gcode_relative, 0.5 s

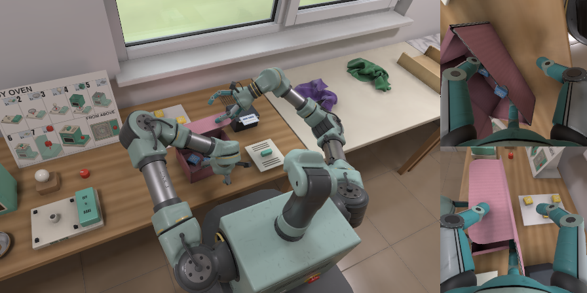R 570 -70 206, 13 80 -58, 87 -38 -32, 88, tips 0 -54 147, 44 26 147, -45 25 147. L 426 -24 52, 36 -10 -93, -93 -7 -36, 88, tips 0 51 146, 45 -27 146, -44 -26 147. Base. Camera -146 282 975, 56 -29 -77, -40 -92 6

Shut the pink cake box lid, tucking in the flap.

T1 G91 G1 X11.4 Y-3.3 Z-22.3 A-3.7 B6.8 C-6.1 S86.2
T1 M100 (thumb) 0.0 2.1 -0.2
T1 M100 (middle) 0.5 0.9 -0.4
T2 G91 G1 X0.0 Y0.0 Z0.0 A0.0 B0.0 C0.0 S85.7
T2 M100 (index) -0.4 1.2 0.0
